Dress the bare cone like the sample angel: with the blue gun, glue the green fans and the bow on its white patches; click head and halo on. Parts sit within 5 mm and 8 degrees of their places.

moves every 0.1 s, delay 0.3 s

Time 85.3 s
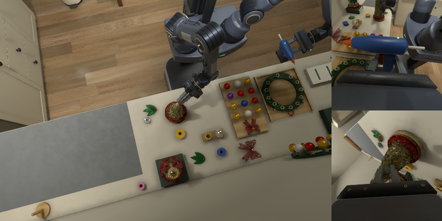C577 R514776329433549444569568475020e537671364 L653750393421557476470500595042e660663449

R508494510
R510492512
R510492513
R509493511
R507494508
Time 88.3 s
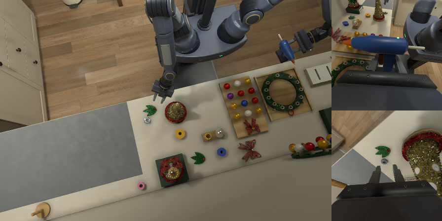C577 R483776330473588461595517473035e489654388 L653750393421557476470500595042e660663449

R499504500
R499501501
hold
hold
hold
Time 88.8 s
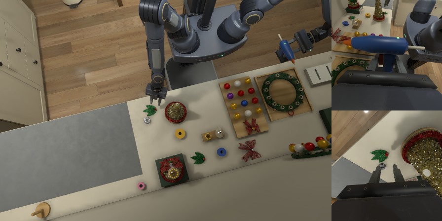C577 R480782329490591460597500474035e484657384 L653750393421557476470500595042e660663449

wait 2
R499509498
R499520495
R498527493
R498528492
R498526493
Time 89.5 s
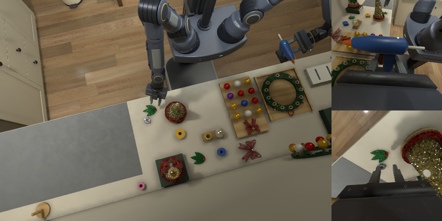C577 R480784329489591460597500474035e483659383 L653750393421557476470500595042e660663449

R498524494500500500494
R498519495
R498516497
R499508498
hold
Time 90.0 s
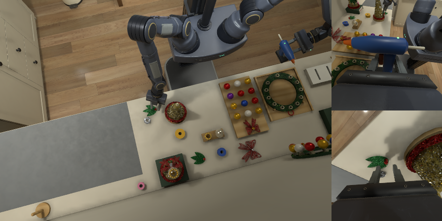C577 R479798325489591460597500474035e472671372 L653750393421557476470500595042e660663449

R500499501500500500494
hold
R500500501500500499494
hold
R500499501499500500494
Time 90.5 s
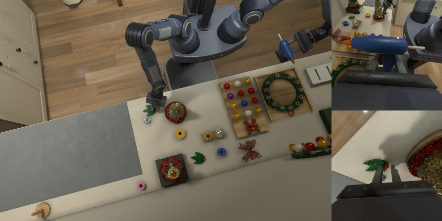C577 R479802323489591460597500474023e470675369 L653750393421557476470500595042e660663449

R500499501
R499499501500500500496
R499500501
R499500501500500500496
R500500501500500500504
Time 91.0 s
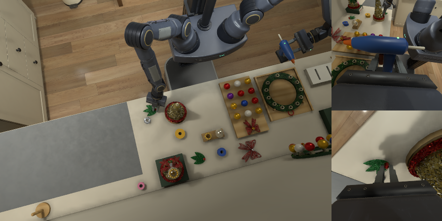C577 R479802323490591460597500474013e469675369 L653750393421557476470500595042e660663449

R500498501 L498499501
R500489501 L489499498501500500500
R500477501 L478499494503501500500
R500463500498501497500 L464498490506502500500
R500454501497502494500 L455498487508502499500
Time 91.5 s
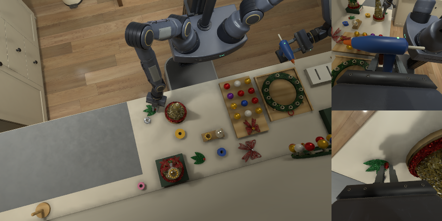C577 R479802323490591460597500474013e470675369 L653750393421557476470499595042e660663449

R499449502494503490500 L447497486509502499500
R501450501492504486500 L446498486509502499500
R500453502491505484500 L447498485509502499500
R502453501491505483500e508482543 L446498484509502499500
R500455502492505484500 L447497485509502499500
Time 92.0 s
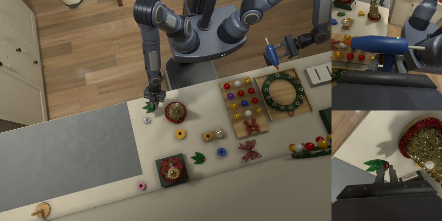C577 R479781324497589454595488471013e479660384 L631750387421560486473487596042e655659446

R500457502492505484500 L448498485508501499500e509507482
R498462503493505483500 L447498485508501500500e511509476
R497466504494505483500 L447499485507501500500e510510470
R496470504496506482500 L446500485507500500500
R495475505497506482500 L447500486506499501500
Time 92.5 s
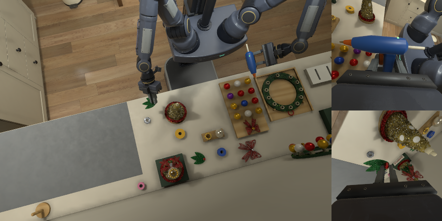C577 R480757324518579441584456467013e483651406 L603749378422563499476472593042e656660438

R494480506498505482500 L446501486505498501500
R493484507499505482500 L445502486504497502500
R492488507500506482500 L444504487504496502500
R491491507501506482500 L444505488503496503500
R491492508501505482500 L445506489502495503500e485517456
